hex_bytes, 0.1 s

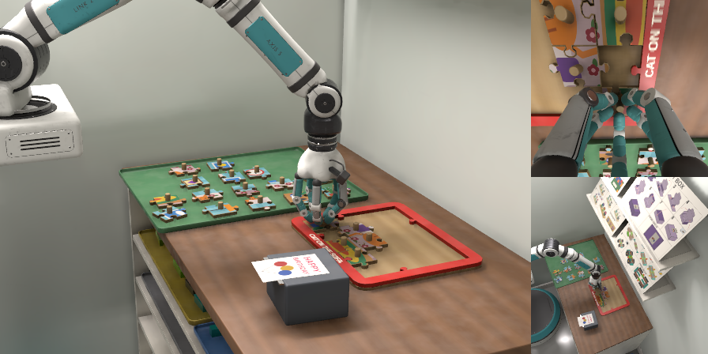R 113 631 1494, 0 100 0, -84 0 54, 21, tips 0 -18 146, 17 -5 145, 11 15 146, -11 15 146, -17 -5 145. Base. Camera 1423, 0 34 94, 100 0 0

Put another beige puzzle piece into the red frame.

7CA81B79E800800855D8180080080080080080080080080080B7F1805800800800800800800
